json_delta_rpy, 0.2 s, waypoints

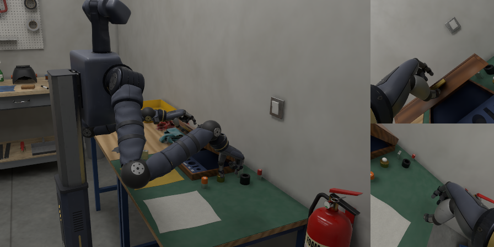R 410 -400 1008, 0 0 -100, 100 0 0, 32, tips 15 14 125, 15 79 126, 6 43 74, -10 40 66, -21 39 60. L 499 70 1043, 66 -23 -72, -68 23 -69, 27, tips 15 -17 124, 15 -75 125, 6 -44 74, -10 -40 66, -21 -39 60. Camera -332 -1385 1607, 46 83 -31, 88 -48 1

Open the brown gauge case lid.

{"right": {"position": {"x": -0.4, "y": 0.0, "z": 0.1}, "rotation": {"roll": 0.1, "pitch": 0.0, "yaw": 0.2}, "grip": 0.34, "thumb": {"thumb_x": 0.1, "thumb_y": -0.6, "thumb_z": 0.3}, "index": {"index_x": 0.0, "index_y": 0.2, "index_z": 0.0}, "middle": {"middle_x": 0.0, "middle_y": 0.0, "middle_z": 0.3}, "ring": {"ring_x": 0.2, "ring_y": 0.1, "ring_z": 0.2}, "little": {"little_x": 0.4, "little_y": 0.3, "little_z": 0.3}}, "left": {"position": {"x": 35.9, "y": 3.3, "z": 40.0}, "rotation": {"roll": 0.0, "pitch": -0.1, "yaw": -0.1}, "grip": 0.13, "thumb": {"thumb_x": -0.7, "thumb_y": -5.5, "thumb_z": -0.6}, "index": {"index_x": -0.1, "index_y": -0.6, "index_z": 0.1}, "middle": {"middle_x": 0.0, "middle_y": -0.2, "middle_z": -0.6}, "ring": {"ring_x": -0.4, "ring_y": -0.1, "ring_z": -0.6}, "little": {"little_x": 0.0, "little_y": -0.4, "little_z": -0.2}}}
